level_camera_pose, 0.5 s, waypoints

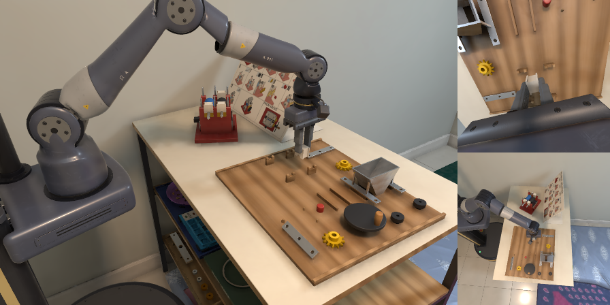R 188 475 823, 0 100 -2, -83 -1 -56, 22. Base. Camera 1423, -2 51 86, 100 3 0
R547619456500600498417499444022 B500500500

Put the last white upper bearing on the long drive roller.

R526607500500600499447499415000
